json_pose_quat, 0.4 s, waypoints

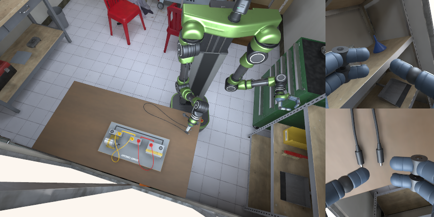R 461 -148 926, 0 0 -100, -86 50 0, 24, tips 0 -21 130, 12 20 131, -12 20 131. L 376 531 1123, 92 37 12, 38 -81 -44, 24, tips 0 21 129, 12 -20 131, -12 -20 131. Base. Camera 871 -388 2095, -42 2 -91, -3 100 4
{"right": {"position": [0.461, -0.148, 0.926], "rotation": [0.001, -0.498, 0.867, 0.001], "gripper": 0.024, "thumb": [0.000, -0.021, 0.130], "index": [0.012, 0.020, 0.131], "middle": [-0.012, 0.020, 0.131]}, "left": {"position": [0.376, 0.531, 1.123], "rotation": [0.307, -0.664, 0.027, -0.681], "gripper": 0.024, "thumb": [0.000, 0.021, 0.129], "index": [0.012, -0.020, 0.131], "middle": [-0.012, -0.020, 0.131]}, "base": [0.000, 0.000, 0.000]}

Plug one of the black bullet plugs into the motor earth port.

{"right": {"position": [0.462, -0.150, 0.866], "rotation": [0.000, -0.498, 0.867, 0.001], "gripper": 0.013, "thumb": [0.000, -0.015, 0.127], "index": [0.012, 0.016, 0.130], "middle": [-0.012, 0.016, 0.130]}, "left": {"position": [0.376, 0.530, 1.123]}, "base": [0.000, -0.001, 0.000]}
